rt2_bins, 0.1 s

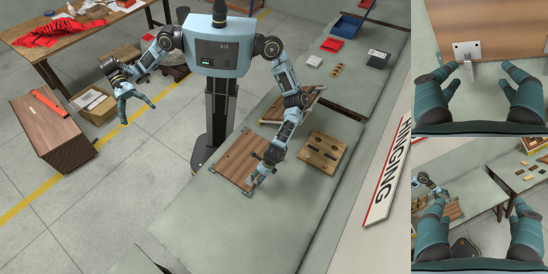R 467 -259 415, 58 63 -51, 62 -75 -22, 112, tips 19 -66 131, 19 66 131, -19 66 131, -19 -66 131. L 469 297 80, -3 -5 -100, -85 53 0, 74, tips 18 45 131, 19 -45 131, -19 -45 131, -19 45 131. Base. Camera 983 154 1067, -56 -15 -81, -21 98 -3

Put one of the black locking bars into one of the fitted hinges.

0 128 128 128 128 128 128 0 128 128 128 128 128 128 128 128 128 128 128 128 112 145 129 121 135 107 86 128 128 128 128 128 128 128 128 128 128 128 128 128 128 128
